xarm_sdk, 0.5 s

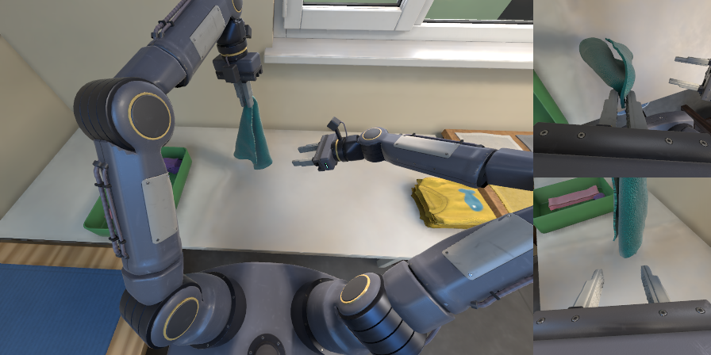R 486 -81 224, 28 78 -57, 94 -34 0, 51. L 548 85 377, -7 -16 -98, -34 -92 17, 11. Base. Head 3 55. Camera 45 3 728, 57 3 -82, 5 -100 0
right.set_servo_cartesian([485.6, -81.5, 224.0, 179.9, -55.6, 70.1])
right.set_gripper_position(391)
left.set_servo_cartesian([547.9, 85.1, 376.5, 169.9, 0.4, -20.3])
left.set_gripper_position(81)
base.move(0.0, 0.0, 0.0)
head.move(2.9, 55.0)

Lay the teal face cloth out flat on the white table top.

right.set_servo_cartesian([466.9, -33.7, 213.1, 179.6, -57.5, 66.4])
right.set_gripper_position(360)
left.set_servo_cartesian([548.2, 84.4, 376.9, 169.9, 0.4, -20.3])
left.set_gripper_position(44)
